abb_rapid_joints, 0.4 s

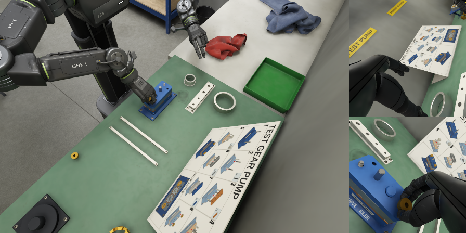R joints 92 63 -106 128 46 -61 71, 476 -196 91, 0 1 -100, 99 14 0, 17, tips 12 25 104, 21 54 105, 5 55 105, -8 36 47, -18 35 42. L joints 102 48 -124 125 -19 -42 95, 540 71 165, 67 -20 -72, -47 64 -61, 80, tips 13 7 104, 20 -85 106, 5 -86 105, -9 -34 55, -19 -34 49. Torso joints 728. Base. Camera 780 -466 690, -25 40 -88, 80 59 4
T_ROB_R: MoveAbsJ [91.7,62.6,-106.4,127.5,45.8,-60.8,71.2], vmax, fine, tool0;
T_ROB_R: g_MoveTo 16.7;
T_ROB_R: Set_thumb [12.0,24.8,104.2];
T_ROB_R: Set_index [21.1,53.6,105.2];
T_ROB_R: Set_middle [4.7,54.7,105.3];
T_ROB_R: Set_ring [-8.2,35.6,47.2];
T_ROB_R: Set_little [-18.4,35.1,42.5];
T_ROB_L: MoveAbsJ [101.6,48.4,-124.2,124.8,-19.0,-42.2,94.7], vmax, fine, tool0;
T_ROB_L: g_MoveTo 79.6;
T_ROB_L: Set_thumb [12.7,6.6,104.4];
T_ROB_L: Set_index [20.3,-85.3,105.6];
T_ROB_L: Set_middle [5.3,-85.8,104.9];
T_ROB_L: Set_ring [-8.7,-33.9,55.2];
T_ROB_L: Set_little [-18.6,-33.5,49.5];
Set_torso [727.8];
Set_base [0.0,0.0,0.0];

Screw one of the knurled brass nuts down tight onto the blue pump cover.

T_ROB_R: MoveAbsJ [90.7,59.9,-105.3,128.2,43.4,-68.7,81.6], vmax, fine, tool0;
T_ROB_R: g_MoveTo 1.8;
T_ROB_R: Set_thumb [17.0,49.8,93.2];
T_ROB_R: Set_index [18.2,40.6,100.5];
T_ROB_R: Set_middle [4.6,42.1,100.2];
T_ROB_R: Set_ring [-8.3,35.0,47.7];
T_ROB_R: Set_little [-17.9,34.3,43.1];
T_ROB_L: MoveAbsJ [101.6,48.4,-124.2,124.8,-19.0,-42.1,94.7], vmax, fine, tool0;
T_ROB_L: g_MoveTo 79.4;
T_ROB_L: Set_thumb [12.9,7.4,104.1];
T_ROB_L: Set_index [20.2,-84.4,105.5];
T_ROB_L: Set_middle [5.3,-85.9,104.9];
T_ROB_L: Set_ring [-8.8,-33.8,55.1];
T_ROB_L: Set_little [-18.3,-33.6,49.2];
